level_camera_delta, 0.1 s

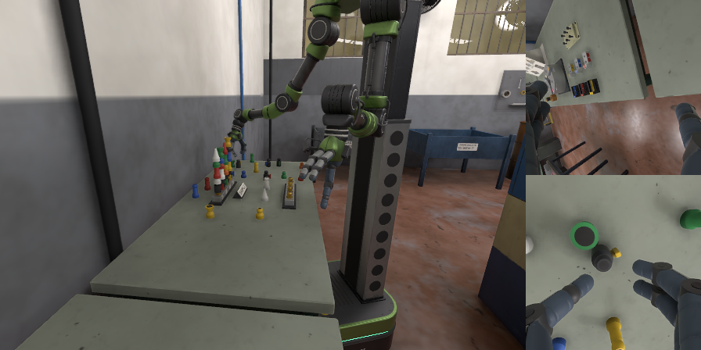R -157 364 1677, 13 98 12, 70 -18 70, 40, tips 0 -29 145, 12 28 147, -12 28 147. L 130 219 593, -41 70 -59, 40 72 57, 126, tips 0 75 145, 12 -74 147, -12 -74 147. Base. Camera 462, 0 29 96, 100 0 0

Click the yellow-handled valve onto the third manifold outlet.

R496514498501511500501t500500501i500500500m500500500 L500500500500500500500 B500500500
